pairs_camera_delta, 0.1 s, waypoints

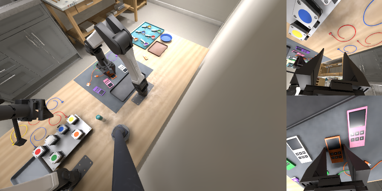R -244 -162 746, 6 47 88, -71 64 -29, 54. L -524 111 513, 2 1 100, -100 -1 2, 60. Camera 1423, 0 -42 -91

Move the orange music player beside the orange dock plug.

R: position x=+0 y=+0 z=-1 grip=-25 | L: position x=+0 y=-1 z=+0 rotation rx=-0.2 ry=-0.2 rz=+0.0
